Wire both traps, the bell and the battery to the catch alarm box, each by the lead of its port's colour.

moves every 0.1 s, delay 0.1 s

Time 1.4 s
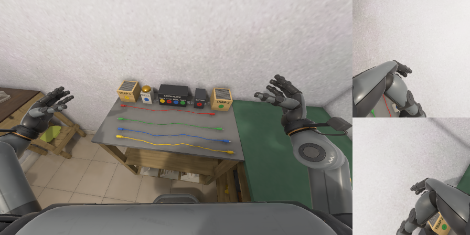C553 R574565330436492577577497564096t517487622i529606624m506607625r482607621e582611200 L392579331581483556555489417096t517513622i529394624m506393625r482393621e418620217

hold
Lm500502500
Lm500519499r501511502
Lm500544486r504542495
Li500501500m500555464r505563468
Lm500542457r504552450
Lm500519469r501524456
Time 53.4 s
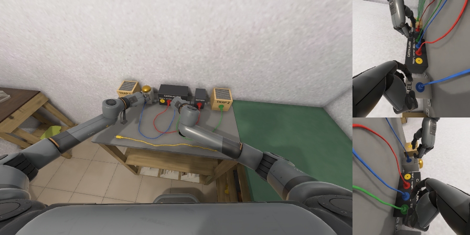C553 R503631374530568567419481556011t517527608i526565609m506544575r487540567e581609277 L445634384495566575409528469011t517473608i526434609m506456575r487460567e386587267

R534498465500518499500 L487498473502483495500e490502472
R534499464500517498500 L487500471502483496500e491502472
R534501464500517498500 L486501469502483497500e492501473
R535502464500517499500 L485502467501483498500e493499474
R534502464499516499500 L485503467501482499500e495498477
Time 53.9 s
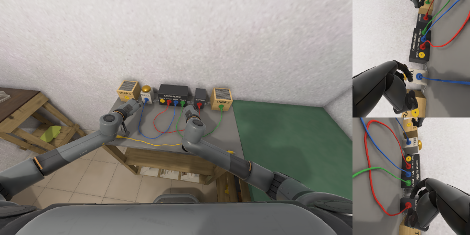C553 R524630353553567552444482581011t517527608i526565609m506544575r487540567e586614262 L437632367475565571429537441011t517473608i526434609m506456575r487460567e380587252

R534502464499515498500 L485504466500482501500
R535503465500515498500 L486505466498482503500
R535504465500516498500e510500473 L486506468497483504500
R534505465500517499500e509498473 L487507470496483504500
R534507465499517499500e507498472 L488508472495483505500
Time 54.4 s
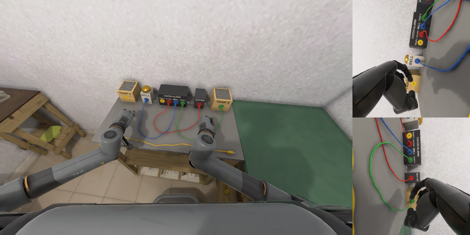C553 R543632333566567534469482594011t517527608i526565609m506544575r487540567e592615245 L427634349451566558451534420011t517473608i526434609m506456575r487460567e378586241

R534508465499518498500e505498472 L489509474494483505500
R531508467500518498500 L490509477494483504500
R529509470500518498500 L491510480494483504500
R525511475499519499500 L492512482493483504500
R520513480499519499500e479510478 L494512485494483503500
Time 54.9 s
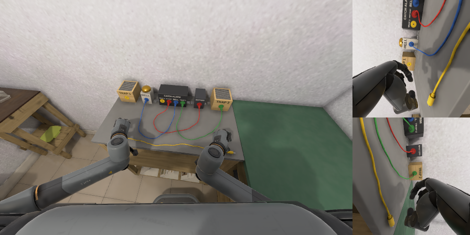C553 R561637315574566510502483599011t517527608i526565609m506544575r487540567e595614230 L421639334432566532478523405011t517473608i526434609m506456575r487460567e381593238

R513513486499518499500e465516478 L496512491496483502500
R507513491499517499500e461517484 L498513495497484502500
R503508496500511499500e475510493 L499508497498490501500
R501503499e492503498 L500503499
hold
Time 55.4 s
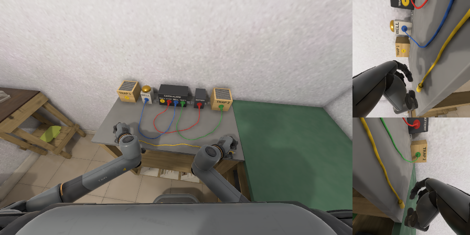C553 R567642308574566489529484594011t517527608i526565609m506544575r487540567e581620221 L419644329425566510502516401011t517473608i526434609m506456575r487460567e390604240

hold
hold
L500500501
R500504500500499500500e498500496 L500503501
R500511500500498500500e493501490 L499509501500502500500
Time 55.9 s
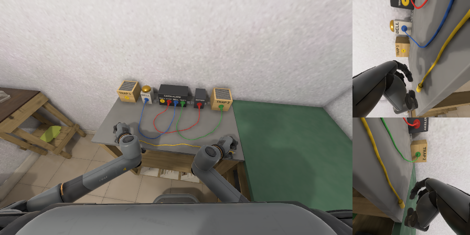C553 R567643308574566489528483594011t517527608i526565609m506544575r487540567e580620221 L419645330425566509502516401011t517473608i526434609m506456575r487460567e390604240

R500514500500498500500e492501490 L499512500
R500513500e496500494 L499511500
R500511500 L500509500
R500508500 L500507500
R500505500 L500504500
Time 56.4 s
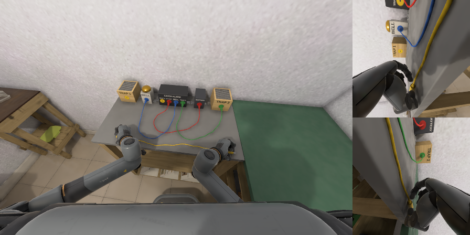C553 R567649309575566491527484595011t517527608i526565609m506544575r487540567e578620218 L419650330425565511500516401011t517473608i526434609m506456575r487460567e391605240

hold
hold
Rt500505500i499496501 Lt501495500i500505500
hold
Ri499495500 Li499505500
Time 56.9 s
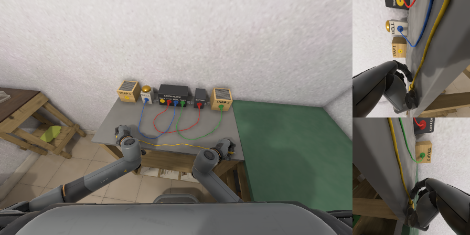C553 R566649309575566491526483595008t517529608i526565609m506544575r487540567e577620218 L419650330425566511500517401008t517471608i526436609m506456575r487460567e391605240

R500502499i499495500 Li500505500
Ri499494500 Li500505500
Rt500501500 Lt500499500i500505500
Rt500502500i499495500 L500502499t500497500i500505500
Rt500503500i500497500 Lt500499499i500502499
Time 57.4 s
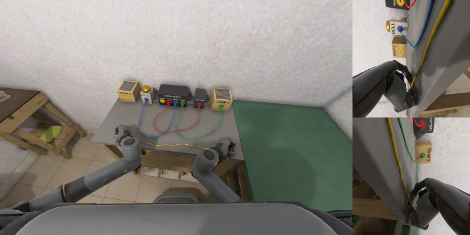C553 R566649309575566491526483595003t517532608i525560609m506544575r487540567e577621218 L419650330425566511500517401003t518468608i525441609m506456575r487460567e391605240

Rt501501499i500497499 Lt501495496i500506496m500500498r500500498
Rt501506497i499493496m500500497r500500498 Lt501490494i499510493m500500497r500500497
Rt502510494i499489493r500500497 Lt501489495i499511494
Rm500500497 Lm500500497r500500497
Rt502511495i499488494m500500497r500500497 Li499512494m500500497r500500497
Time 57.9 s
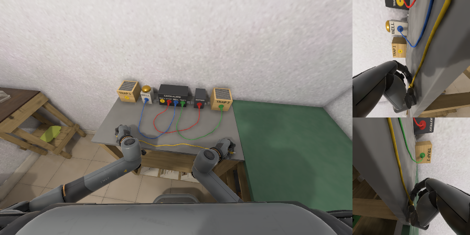C553 R566649309575566491527483595001t517534607i525558609m506544572r487540564e577621218 L419650330425566511500517401001t516466606i525442608m506456572r487460564e391605240

Rm500500497r500500497 Lt503489496m500500497
Rm500500497r500500497 Lm500500497r500500497
Rm500500497r500500497
Li499512493m500500497r500499497
Rm500500497r500501497
R500501499499499499500t503513494i499486492m500500497 L499501499t504487494i499515491m500500497r500499498
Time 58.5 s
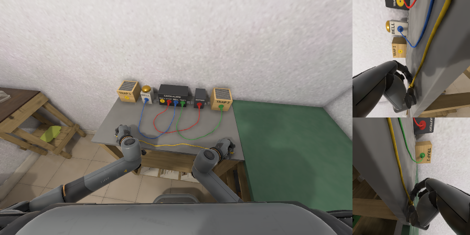C553 R566649309575566491526483595000t517534607i525558609m506544568r487540560e577621218 L419650330425566511500517401001t516466607i525442609m506456567r487459559e391605240

R497494501499496499500t504521489i498480486 L499494500499503500500t505479489i499521485m500499498r500499499
R493486504499493500500t505522487i498478484m500501498r500501499 L499487502500506500500t505478487i498522483m500499498r500499499
R486482510498488499500t505520489i499480486m500501498r500501499 L498483506501510500500t505480490i499520486r500499499
R479483515498483499500t505515493i499484490m500501498r500501498 L497483510501514500500t505485493i499517489m500499498r500499498e480475498
R472485520498481499500t505511495i499488492m500501498r500501498 L497485513500516499500t504489496i499513492e479471499
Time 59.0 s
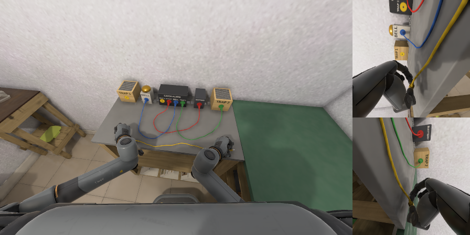C553 R563644311576565498516485598000t515535607i525558610m506545564r487542557e579620219 L418646331427566518491517402001t515466607i525442610m506455564r486458557e387601239

R467487523498482499500m500500499r500501499 L497488516500516499500m500500499e481472499
R463489526498483499500t505512494i499487491 L496489518501516499500t505487494i499515490
R461491528498483499500m500500501 L496489520501517499500t504487494i499514490
R459493529499484500500t504511495i499488493r500500501 L496492522501517499500t504488495i499514491r500500501
R460494529499485500500t504514494i499486491m500500501 L495493524501516499500t504485493i499516489m500500501
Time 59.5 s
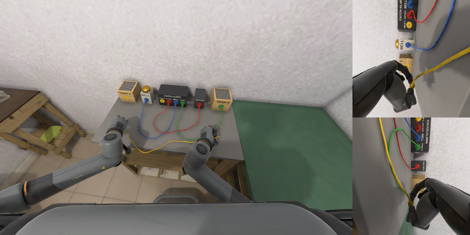C553 R546638323575563519485488598001t516534607i525558610m506545562r486543556e578623231 L417639340435566538465518408001t516466607i525443610m506455562r486457555e377586239

R461495529498485499500t504516492i499484489e488503532 L494494525500516499500t505483491i499518487
R459497529498485500500t504519490i498482487 L494494527501516499500t505481490i499520485
R460498529499486500500t505521488i499480485 L495496527501516499500t505479488i498522483
R460498529499486500500t506523486i499478483 L495497528501517499500t506476486i498523481
R460498529499486500500t506524486i498477482 L494498528500517499500
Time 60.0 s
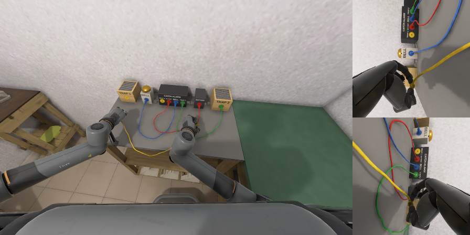C553 R521634341567562540455491589001t516534608i525558610m506545563r486543556e569624248 L415636356452566558436519425001t516466607i525443610m506455563r486457556e374577242

R460498530499486500500 L495498528501517499500
R461499530498486500500e487492532 L496499527501516499500
R461500531498485500500e495486540 L496501526500516498500
R462500531498484500500e496484540 L496501526500516498500
R463501531498484500500e497480540 L496501524501517499500
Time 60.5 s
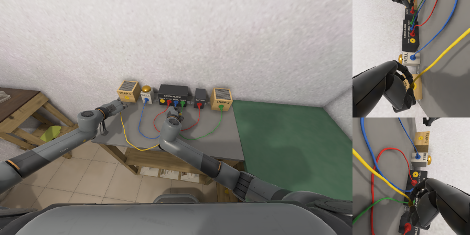C553 R498633358556562555433495574000t514535607i525558610m506545563r486543556e561620266 L413636371473566570417520449001t515466607i525443610m506455563r486457556e377582248

R462501530498483500500e495479536 L497501522501517499500
R466501530498482500500e493482528 L498501520501516499500
R470501527498481501500e494485522 L499502518501516499500
R477502523498481501500e499485519 L499502516500516499500
R485502518498481500500e503488514 L500501513500516500500
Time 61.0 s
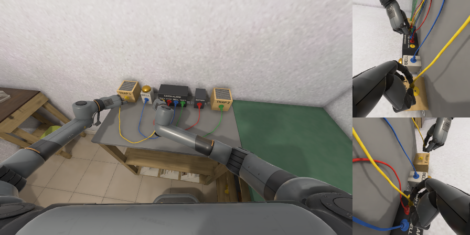C553 R478634374537563568412499548000t514535607i525558610m506545563r486543556e557610284 L412637384497566575405522477001t515466607i525443610m506455563r486457556e383588260

R492502514498483500500t509523486i498477481e506491510 L500501510501515500500t507479488i498522482
R497501508499489500500e505495506 L500500505500509499500t507483491i499519485m500500499
Lt506487494i499516489r500499499
Rt508520489i498479484m500500499 Lt505490496i499513491
Rt508515492i499483488m500500498r500501498
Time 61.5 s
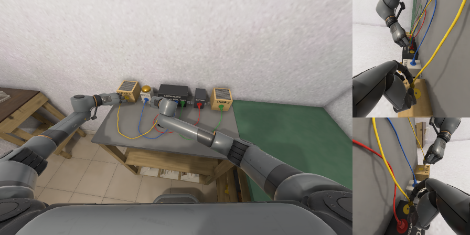C553 R472635380521564574403501526000t515535607i525558610m506545563r486543556e558606289 L412638388514566574403524497001t517466608i525443610m506455563r486457556e389588271

Rt507511495i499486491 Lr500501500
Ri499487491m500500499r500500499
Rm500500501r500500501
R500501499
hold
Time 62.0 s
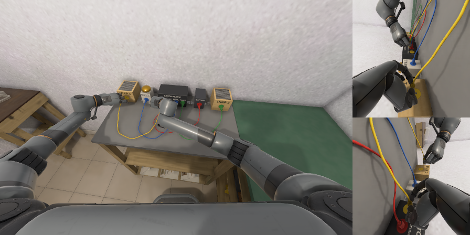C553 R472635380521564574403501526001t518534608i525557609m506545562r486543555e558606289 L412638388514566574403523497001t518467608i525443609m506455562r486457556e388588271

hold
hold
R499505503498498501500 L502507503500502500500
R498511506497496501500 L504513505499504500500
R498511508497496500500 L504513507499504500500
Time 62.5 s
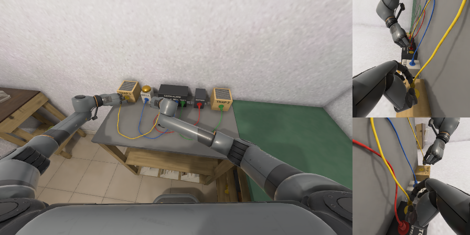C553 R472637381519566573403501524001t519533608i525557609m506545563r486544556e558606289 L412640389515566574403524499001t518467608i525443609m506455562r486457556e390589273

R498507507497497500500 L502509507499503501500
R499503506t502512494i499488492m500500501r500499500 L502504506
R501500506 L502500506499500500500
R501499505 L501499506
R501500505 L500499506
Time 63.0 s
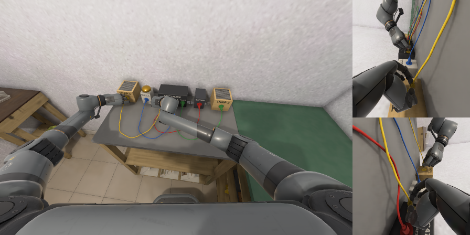C553 R471639385516568572402502521001t518534608i525557609m506545563r486543556e557603292 L414643393518567572403523502001t518467608i525443609m506455562r486457556e396589280

R501500506 L501500505
R501500506 L501500505
L501500504t502487494i499514490m500500501r500500501
Rt502515493i499486491 Lt502485493i499516489
Rt503517491i499484489 Lt503482491i499518487
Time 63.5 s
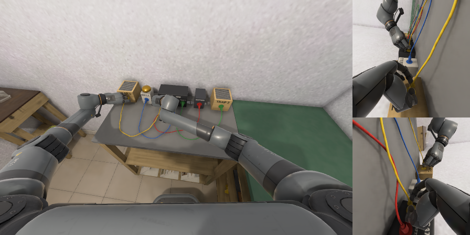C553 R471639387516568572402502521001t518533608i525557609m506545564r486543556e556602293 L414643395517567572403523502002t519467608i525443609m506455563r486457556e398589283

R500500502t503519489i499482487 Lt503480489i499519485
Rt504522488i499480485 Lt503478488i498521484
Rt504524486i498478483 Lt504476486i499523482
R500500502t504525485i498477482
R501501504501500500500 L501500505
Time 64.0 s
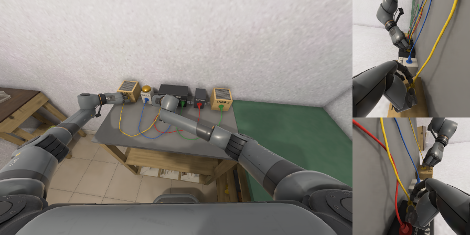C553 R471639387516568571402502521001t518533608i525557609m506545564r486543556e556602293 L414643395517567572403523502001t518467608i525443609m506455563r486457556e398589283

R501502506502500500500 L501500507499500500500
R501502508 L501500508
R502501509 L500500509
R503502510 L500501510
R502502510 L501501511
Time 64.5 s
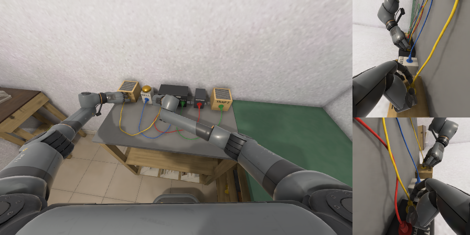C552 R472640390516567573402501521001t516534608i525557609m506545564r486543556e555602294 L414643397518568571403523502001t518467608i525443609m506455563r486457557e401588287

R502502511 L500501510
R502502510 L500501509
Lt503476485i498522483
hold
L501501509500500500500
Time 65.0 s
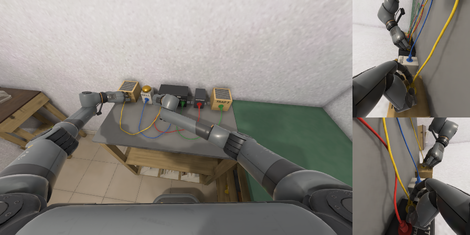C552 R472640391516567573402501521001t516534608i525557609m506545564r486543556e555602295 L414643399518568571403523502001t518467608i525443609m506455563r486457557e404588290

hold
L500501509
L501501509
Rt505519490i499482488 L501501508t502481490i498518489
R499501505t502507497i500493496 L500501505t501493497i500507497
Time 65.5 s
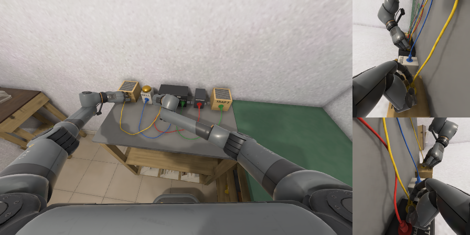C552 R472640391516567573402501521001t516534608i525557609m506545564r486543556e555602295 L414643399518568571403523503002t518467608i525443609m506455563r486457557e404588291

R498501502t500499500i500501500 L499500501t500501500i500499500
R498501501t500499500 L500500501
R499499500t499498500i500503500 L500499501t500502500i500498500
R500491496t499497500i500503500 L499490497t500503500i500497500
R501481492t500498500 L495478491499500500500
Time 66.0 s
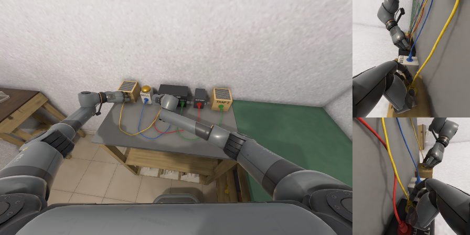C553 R471639389516567573402501521004t516531608i525559609m506545564r486543556e555602293 L414642397518568571403523502005t518469608i525441609m506455563r486457557e401588286

R506470487497501503500t501493501i501508500m500499504r500499504 L488468488497499502500t500507500i501492500m500501504r500501503
R513463485494502506500t501489500i501512500m500498507r500499505 L482460488495499503500t500511501i501487500m500500506r500502506
R521464482493503507500t500489500i501512500m500498507r500500506 L476462488494499503500t499510500i501488500m500500506r500503507
R527468480493503507500t500493500m500500506r500499506 L472466487494499503500m500500506r500501506
R531474478494503506500t500498499m500501505 L469471486494499503500m500501505r500500504
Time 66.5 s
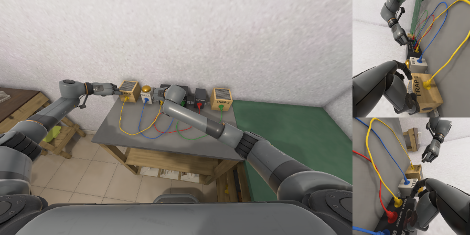C553 R478622381512574566403494524021t517520608i526572609m506543571r487542562e565601293 L404624391513574566402518498023t517480608i526427609m506455569r487460563e388578278

R534477476495503506500r500499504 L465473486494499503500m500501504
R535480476495502505500m500500502r500499502 L463476486495499503500r500500502
R534484478495502504500 L464479487496499503500
R521491486 L478488492m500500501
R507497496498501501500
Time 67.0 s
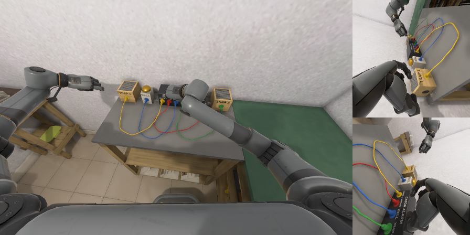C553 R496612369507580559405487529023t517519607i526574609m506544575r487540566e583602285 L385611383507580559401513495024t517482608i526426609m506456574r487460567e382567275

hold
R499501501
hold
hold
R501499499 L501499499
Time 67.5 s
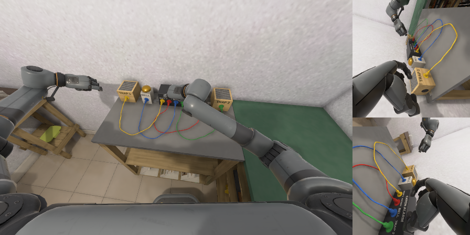C553 R496611368507581558405487530023t517519607i526574609m506544575r487540566e584601284 L384611383507581559401513495024t517482608i526426609m506456575r487460567e382567275

R501499499 L501499499
hold
hold
hold
hold
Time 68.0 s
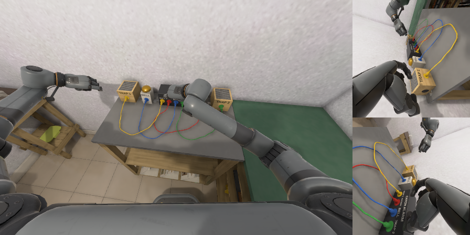C553 R496611368507581558405487530023t517519607i526574609m506544575r487540566e585601284 L384611383507581559401513495024t517482608i526426609m506456575r487460567e382567275

hold
hold
hold
hold
hold
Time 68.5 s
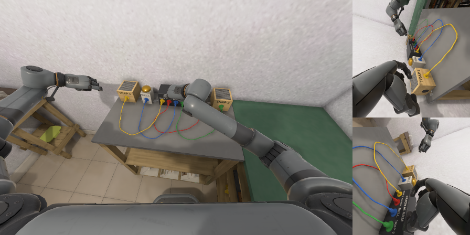C553 R496611368507581558405487530023t517519607i526574609m506544575r487540566e585601284 L384611383507581559401513495024t517482608i526426609m506456575r487460567e382567275

done
